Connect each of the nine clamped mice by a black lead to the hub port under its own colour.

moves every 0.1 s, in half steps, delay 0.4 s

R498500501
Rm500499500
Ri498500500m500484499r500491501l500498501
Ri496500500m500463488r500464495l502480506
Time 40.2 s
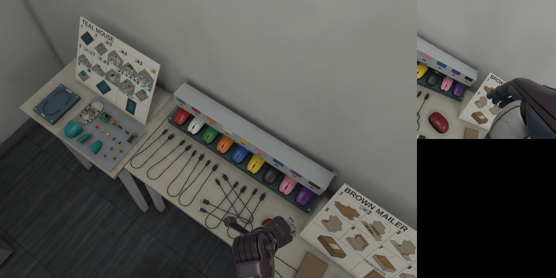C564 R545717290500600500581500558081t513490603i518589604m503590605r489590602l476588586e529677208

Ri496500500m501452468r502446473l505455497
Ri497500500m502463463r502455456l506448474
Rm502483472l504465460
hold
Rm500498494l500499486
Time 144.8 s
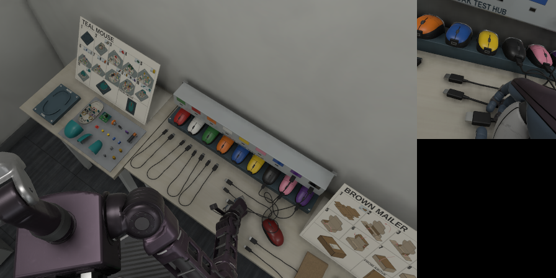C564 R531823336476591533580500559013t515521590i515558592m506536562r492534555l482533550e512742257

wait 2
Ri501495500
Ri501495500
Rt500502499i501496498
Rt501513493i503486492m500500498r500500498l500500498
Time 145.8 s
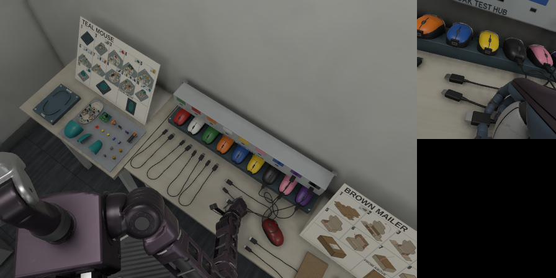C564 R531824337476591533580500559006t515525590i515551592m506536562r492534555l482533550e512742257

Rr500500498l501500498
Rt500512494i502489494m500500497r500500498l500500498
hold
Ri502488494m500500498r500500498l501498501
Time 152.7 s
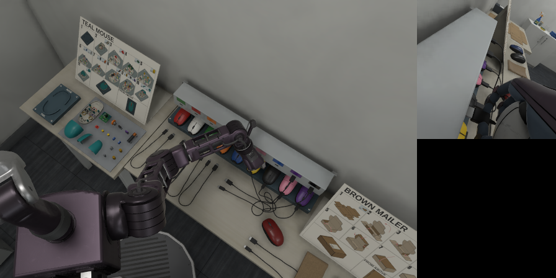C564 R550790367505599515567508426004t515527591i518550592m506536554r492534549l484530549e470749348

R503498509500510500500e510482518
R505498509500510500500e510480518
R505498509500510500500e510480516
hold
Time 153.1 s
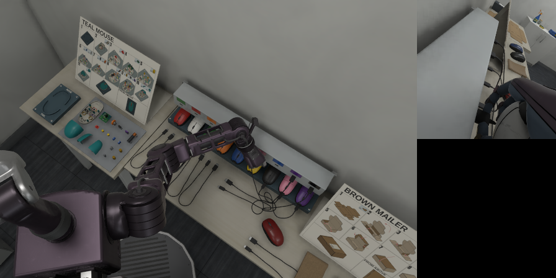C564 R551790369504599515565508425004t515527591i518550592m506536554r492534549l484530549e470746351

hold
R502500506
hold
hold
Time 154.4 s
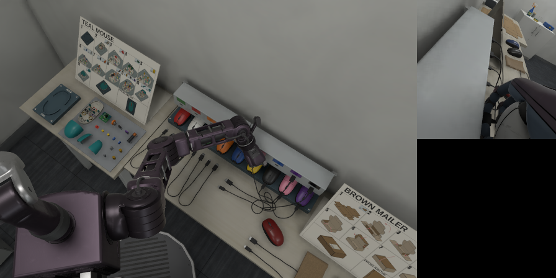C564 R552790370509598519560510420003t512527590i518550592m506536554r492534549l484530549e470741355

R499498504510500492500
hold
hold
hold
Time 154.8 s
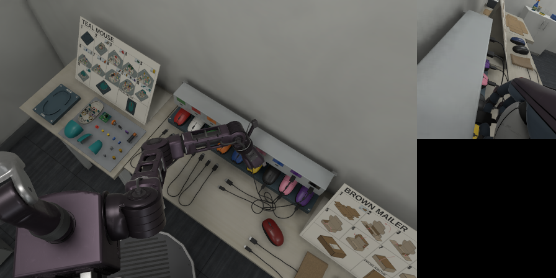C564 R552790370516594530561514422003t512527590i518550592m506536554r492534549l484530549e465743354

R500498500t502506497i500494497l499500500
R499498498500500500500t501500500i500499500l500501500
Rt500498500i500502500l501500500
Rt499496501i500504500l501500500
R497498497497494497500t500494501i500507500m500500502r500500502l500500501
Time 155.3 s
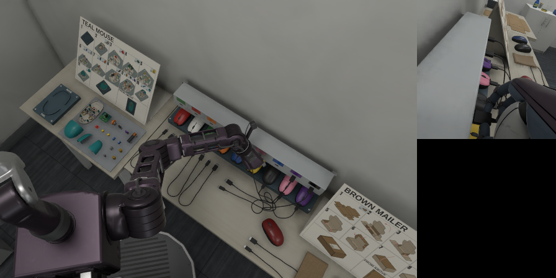C564 R552790370519592533561516422003t513527590i518550592m506536554r492534549l484530549e464744353

R495498493495488493500t501495500i499507500m500500505l499501500e490518482
R492498490494480489500t501498499i497504499r500501504e483536464
R492498488495474485500t501500499i497501499m500500505r500500503l500501500e482546449
R491498486494472483500t501501500i498499500m499500504r500500503l500501500e483550440
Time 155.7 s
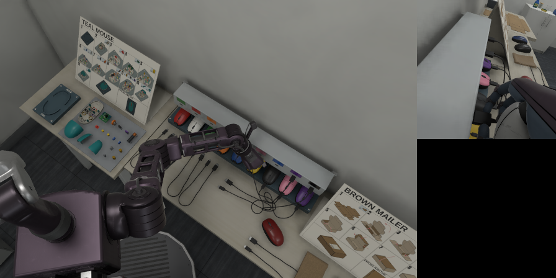C564 R552790370519592534561516422007t513525591i518552592m506536554r492534549l484530549e464744353

R491496486495474485500i499499500e487546439
R492498490496478489500i499499500r500500502l500501500e494538447
R494498494497486492500l500501500e497526461
R497498497498492494500
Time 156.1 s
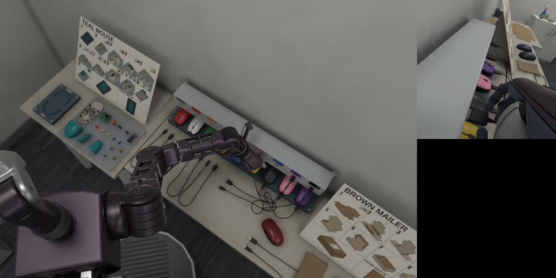C564 R551790369521592532570509429014t513521590i516558591m506536559r492534553l483531549e461749348

R497498499
Rl500501501
hold
hold
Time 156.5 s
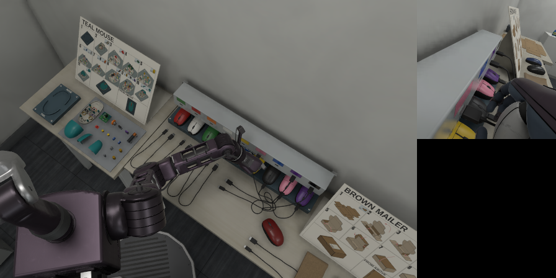C564 R550790367523592533580501440013t514521591i514557592m505536562r492534555l482532549e459756338

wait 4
Rt501505500i501495500
Re507508491
hold
Rt500502500i500495500
Ri500495500
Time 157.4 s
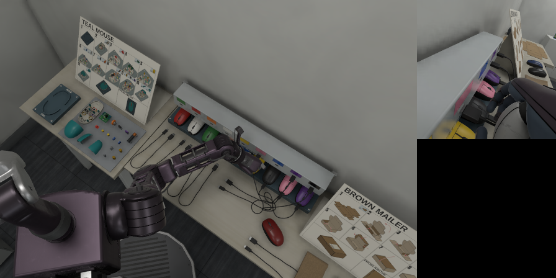C564 R550790367524591533581500441012t514522591i514557592m505536562r492534555l482533550e459757337

Rt499497500i500495500
Ri501495500
Ri501495500
R500498500t500498500i501495500e507502495
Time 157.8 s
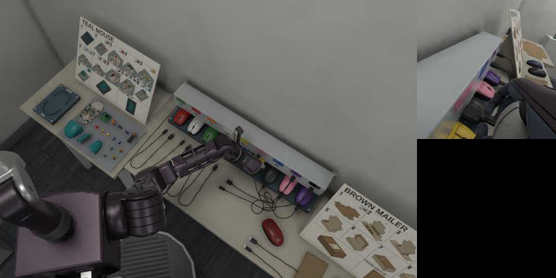C564 R550790367524591533581500441005t515526591i515552592m505536562r492534555l482533550e460758336

R501498504t501502499i500499499e512504492
R502498506500502500500t501506498i500497497m500501499r499500499l500500499e516506492
R502498506t500505500i500495499m500501500r499500500l501500500e514506493
R503498508500502500500t500504500i501496500l500500501e517506494
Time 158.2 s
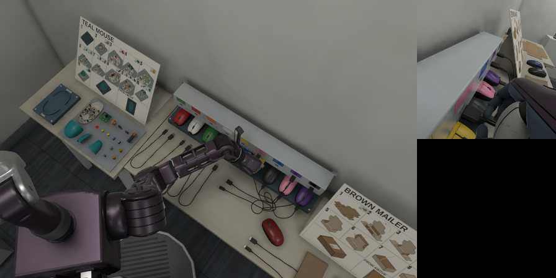C564 R550790367524591533581500441005t514524591i516546592m505536562r492534555l482533550e460758336

R506498511500502500500t500499500e517504494
R507500513500502500500t500499500i501495499e520504495
R507500514500502500500t500505498i500497498l500500499e518502498
R505500513502502499500t501509497i501495496m500500498r500500498l501500498e513500500
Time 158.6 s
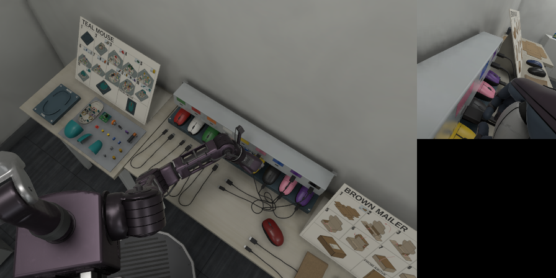C564 R551789368524592532580500440000t515527590i516544591m505537561r491534555l482533550e462759334

R505500515t501512495i501493495m500500497
Rr500500497l501500498
Rm500500497l501500498
R505498515t501507497i501494497r500500498
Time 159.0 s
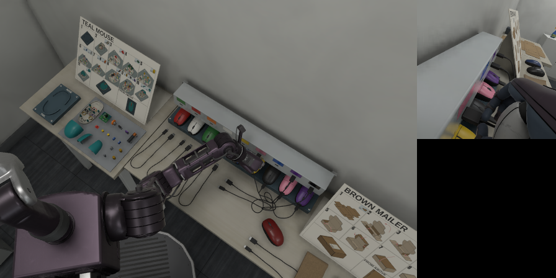C564 R551789368524592532579500439001t515526591i516542591m505537562r491534555l482533551e465760333

Rm500500497r500500498l500500498
Rr500500498l500500498
R503500509t501506497i501495497
R501498502500500500500t501499499i500504500m500500502r500500501l500500501e506504492
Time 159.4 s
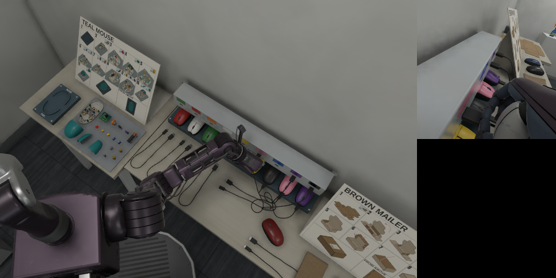C564 R551789368525591532578500438000t515531589i517540589m505537559r491534553l482533548e465760332

R499498498t500492501i498514501m500500505r500501503l500500503e506506487
Rt500489503i498517502m500500504r500500504e506506492
R497496497t499489502i497517502m500501503r500501503l501499502
R494490494t500492501i498508500m500500502r500500502l500500501e502506493
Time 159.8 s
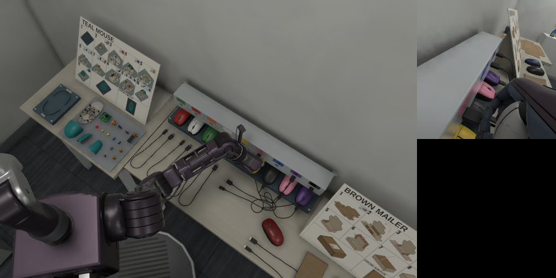C564 R551789368525591532579500438000t514531589i516541590m505537556r492533551l482533546e465760332

R488478489i499502500l500500501e505508483
R483464483t500499500i500499500m500499502e508510474
R476464481500488500500t500501500e508518455
R466480480500466500500e510530420
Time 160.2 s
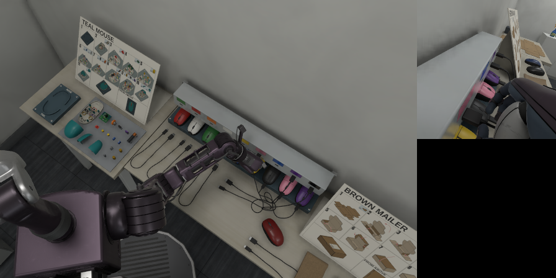C564 R552789368525591532579500438011t514523591i515557592m505537560r492534554l482533549e465761331

R454502482500446500500e517538384
R447514481500434500500e527532359
R445522481500430500500e535520352
R449526482500428500500e545504357
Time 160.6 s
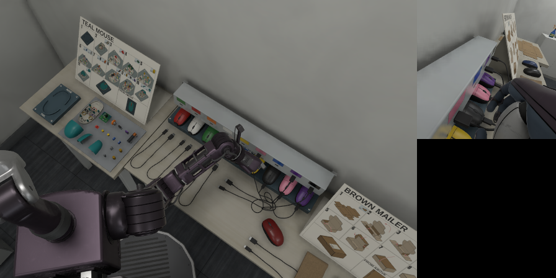C564 R549784366525591533580500439015t514519591i514559592m505536562r492534555l482533550e466763326

R457532485499428503500e552494370
R468532488499428504500e576480378
R480534490498428507500e608460384
R485538488498428507500e627442392
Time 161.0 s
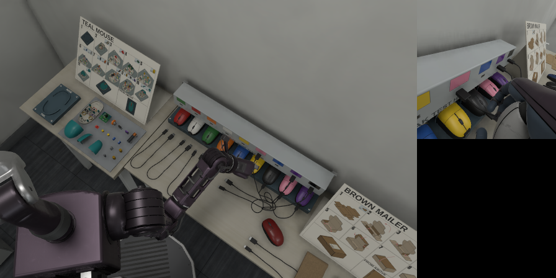C564 R540785362511591539596500473014t514520591i514558592m505536563r492534555l482533550e470769302

R487542488496428508500e619436416
R490544489496430508500e607434443
R491542493496428508500
R492544494498428507500
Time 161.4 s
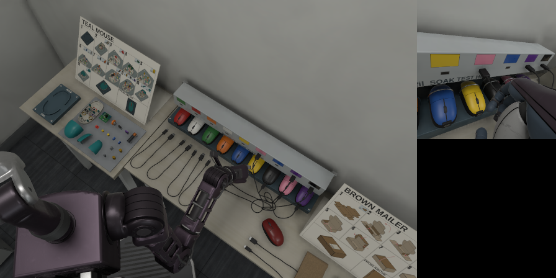C564 R532791360491592538598502519014t514520591i514558592m505536563r492534555l482533550e483766279

R495542493498434507500
R500540494499444504500
R507540495499460503500
R512548498
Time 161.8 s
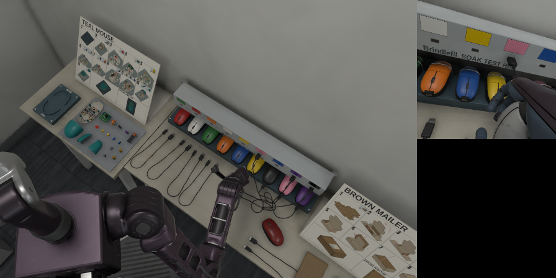C564 R529800358471592527579507561014t514520591i514558592m505536563r492534555l482533550e504754267

R515550499
R513546500
R511532500
hold
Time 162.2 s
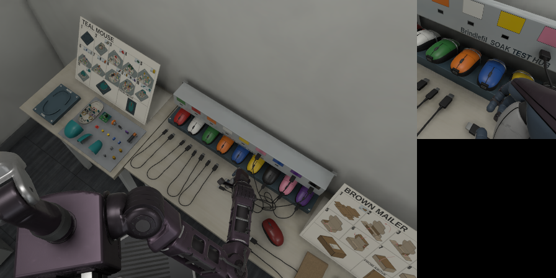C564 R529808356460591513551510586014t514520591i514558592m505536563r492534555l482533550e520742269

R501504502
hold
hold
hold
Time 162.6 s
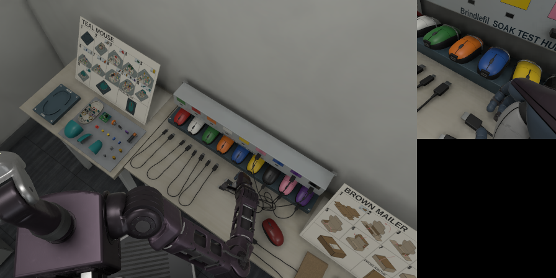C564 R531816355460591511549511587014t514520591i514558592m505536563r492534555l482533550e521743273

hold
R497500503
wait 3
R489512506500498500500
R484524510
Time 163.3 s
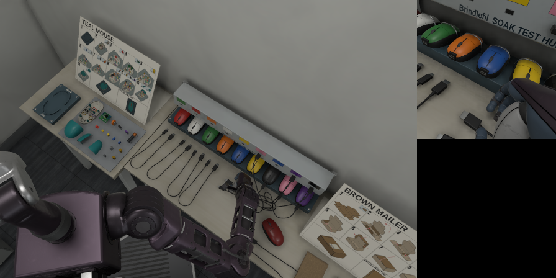C564 R532817356460591511549511587014t514520591i514558592m505536563r492534555l482533550e521743274

R485532512
R489530506
R494520502
hold
hold
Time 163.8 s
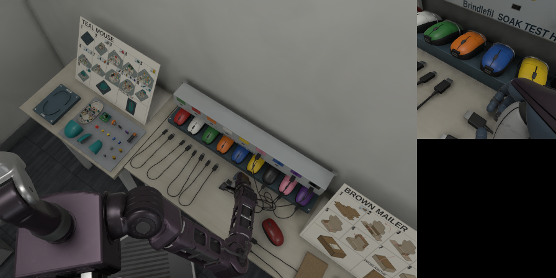C564 R530820357460591511548511587014t514520591i514558592m505536563r492534555l482533550e521744275

hold
hold
Rt501504500i501495501
hold
Rt501504500
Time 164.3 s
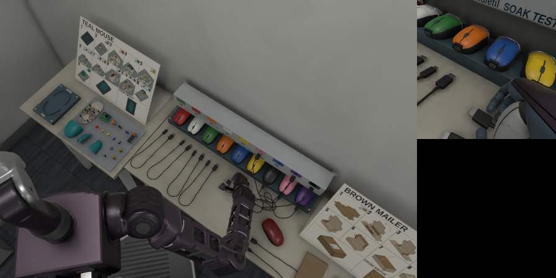C564 R529823357460591511548510587014t514520591i514558591m505536563r492534555l482533550e519747278

Rt500503500i500495500
Ri500494500
Rt500502500
Rt500502498i501496497m500500499
Rt502513492i503487491m500500498r500500498l501500499
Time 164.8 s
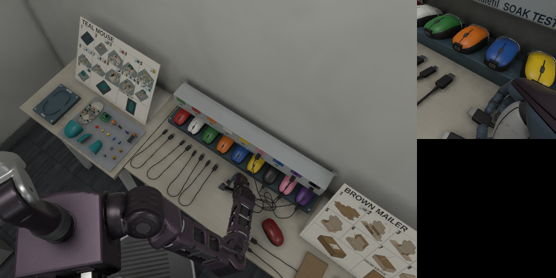C564 R530823357460591511548510587008t515524591i515553592m505536563r492534555l482533550e519746277

Rt503522486i505480484m500500497l501500498
Rt502519490i504483488m500500497r500500497
Rt501513494i503487492m500500497l501500498
Rt500510496i502490494m500500497r500500498l501500498
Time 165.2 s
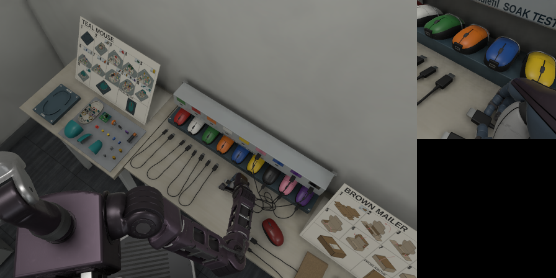C564 R529823357460591511548511587006t514525591i515550592m505536562r492534555l482533550e519746278

Rr500500498
Rm500500497r500500498l500500498
hold
Rm500500497r500500498l500500498
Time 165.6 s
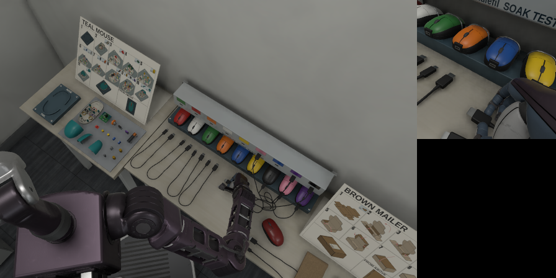C564 R529823357460591511548511587005t516526590i515550592m505536559r492534552l483533547e519747277

Rl502497503
hold
Rl502498504
hold
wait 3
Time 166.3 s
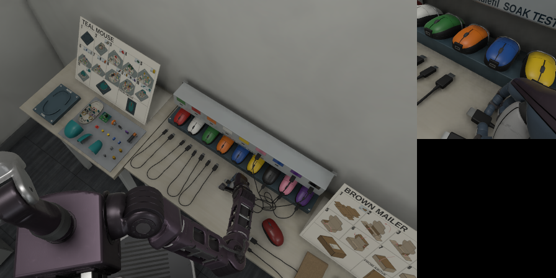C564 R529823357460591511548511587005t515526590i515550592m505536554r492534550l484530547e519747277

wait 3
R496488499
R494476496
R490462489502502499500
R487452481502508499500
R492442484502528499500
R503436490502548499500
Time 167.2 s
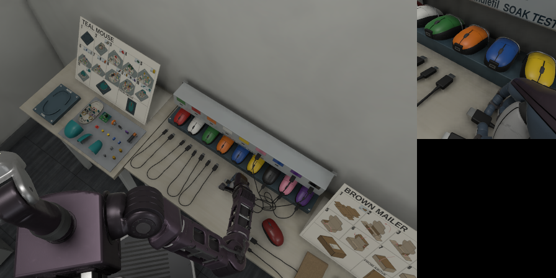C564 R529822357460591511548511587005t515526590i515550592m505536554r492534549l484530549e519746277

R514430497501564497500
R518428498503568497500
R523426498502572495500
R527430497502572495500
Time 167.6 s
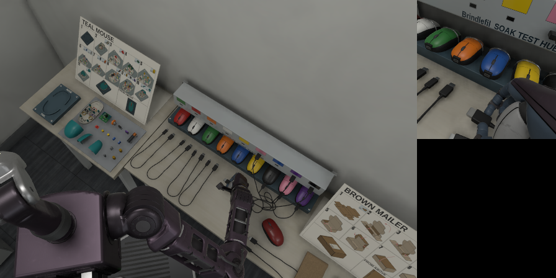C564 R528813354462591516557510582005t515526590i515550592m505536554r492534549l484530549e517745269

R535438498501574496500e448538533
R545448497501574497500e484524538
R556458497501572496500e505516545
R563462497501570496500e504520560
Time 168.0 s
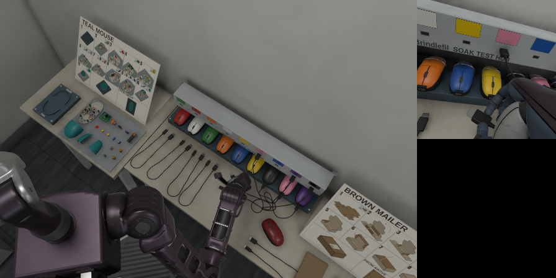C564 R533799354474591532587507550005t515526590i515550592m505536554r492534549l484530549e501754264

R555470500501560496500e495522565
R547474502501550496500e463534587
R539480501499540496500e412544629
R536490500497542497500e407536645
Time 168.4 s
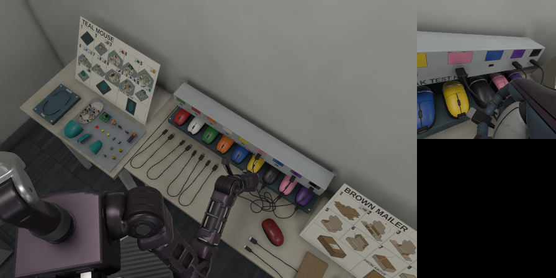C564 R543790353494591541600504504005t515526590i515550592m505536554r492534549l484530549e495760271

R540504499496550499500e436516637
R549512502497552497500e473498617
R548516511499542496500e487488602
R539516520499526496500e494484585
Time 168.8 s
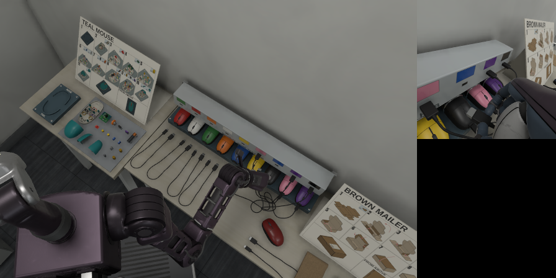C564 R553785352509591541596503472005t515526590i515550592m505536554r492534549l484530549e488766286

R526514527e499484568
R517510526e500488549
Re500492530
hold
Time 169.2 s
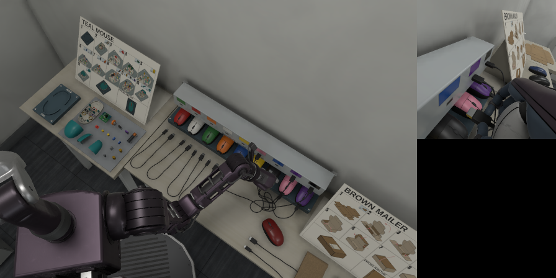C564 R562787353522591535583501445005t515526590i515550592m505536554r492534549l484530549e479767309

hold
hold
hold
R504502505501494502500
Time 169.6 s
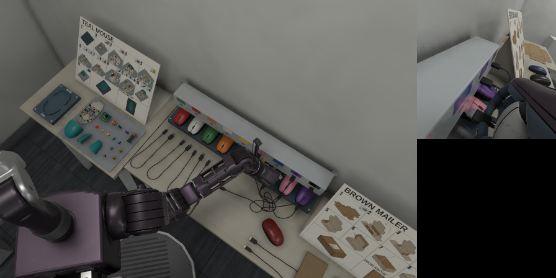C564 R565789357523591534582500443005t515526590i515550592m505536554r492534549l484530549e479765319

R507504508501488504500
R507504508501488502500
R504500505
R502500506500498500500
R502498506
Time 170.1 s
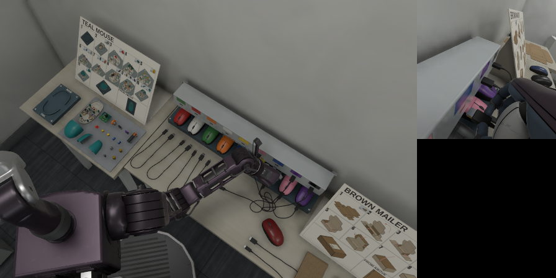C564 R566789357522591534583501444005t515526590i515550592m505536554r492534549l484530549e479764320

R503498508
R503498508500502500500
R503498508500506500500
R503498509500510500500
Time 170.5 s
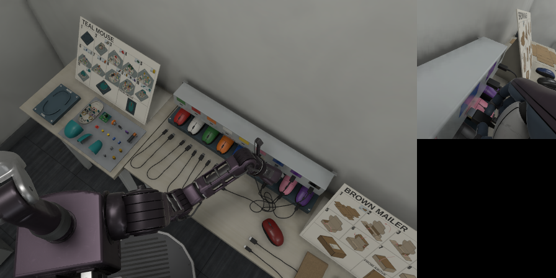C564 R567790358520592535585502448005t515526590i515550592m505536554r492534549l484530549e481764319

R504498511500512500500
R505500513500510500500
hold
hold
